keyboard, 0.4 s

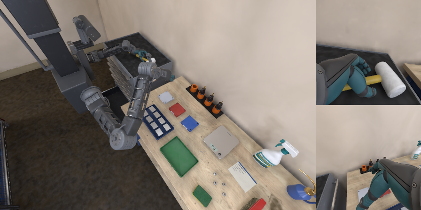R 59 600 648, -9 80 59, 100 9 4, 96, tips 15 -12 123, 21 106 124, 4 106 125, -13 107 122. L -81 858 1153, 52 74 -42, -63 0 -78, 52, tips 15 -13 124, 23 -80 126, 7 -80 126, -10 -40 64. Base. Camera 1846, 4 82 57, 100 -5 0

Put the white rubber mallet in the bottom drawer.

L> f1 s1 x11 thumb 0 -6 0 index 0 5 0 middle 0 6 0
